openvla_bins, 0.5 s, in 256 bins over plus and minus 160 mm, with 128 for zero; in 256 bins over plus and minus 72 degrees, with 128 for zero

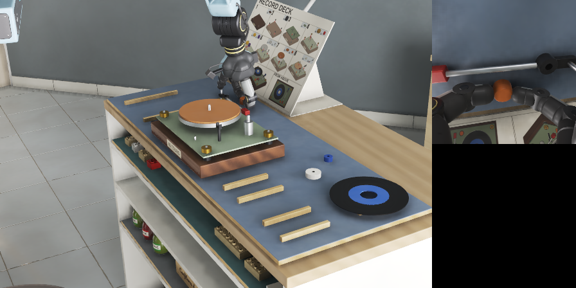R 87 -133 2102, 17 78 60, -38 -51 77, 20, tips 0 -24 157, 30 117 163, 0 19 159, -30 120 161. Base. Camera 795, -4 -90 -42

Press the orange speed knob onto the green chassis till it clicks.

124 104 110 128 126 127 7 128 127 129 128 121 132 128 130 130 128 118 135 128 128 128
